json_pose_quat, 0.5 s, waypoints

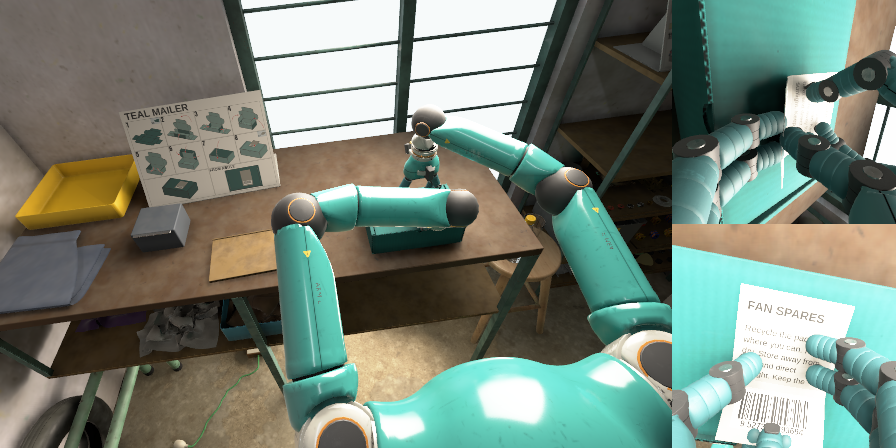R 635 -73 913, 4 1 -100, 18 -98 0, 29, tips 0 -24 145, 12 23 146, -12 22 146. L 576 -69 924, 70 -3 -71, 71 -3 71, 0, tips 0 6 145, 12 -6 147, -12 -7 146. Base. Camera -22 212 1562, 69 -7 -72, -17 -98 -7
{"right": {"position": [0.635, -0.073, 0.913], "rotation": [0.001, -0.996, -0.088, -0.019], "gripper": 0.029, "thumb": [0.000, -0.024, 0.145], "index": [0.012, 0.023, 0.146], "middle": [-0.012, 0.022, 0.146]}, "left": {"position": [0.576, -0.069, 0.924], "rotation": [0.276, 0.670, 0.637, 0.263], "gripper": 0.000, "thumb": [0.000, 0.006, 0.145], "index": [0.012, -0.006, 0.147], "middle": [-0.012, -0.007, 0.146]}, "base": [0.000, 0.000, 0.000]}

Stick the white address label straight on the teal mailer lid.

{"right": {"position": [0.635, -0.073, 0.898], "rotation": [0.001, -0.996, -0.088, -0.014], "gripper": 0.016, "thumb": [0.000, -0.015, 0.143], "index": [0.012, 0.017, 0.145], "middle": [-0.012, 0.017, 0.144]}, "left": {"position": [0.576, -0.069, 0.925], "thumb": [0.000, -0.003, 0.141], "index": [0.012, 0.002, 0.143], "middle": [-0.012, 0.000, 0.142]}}
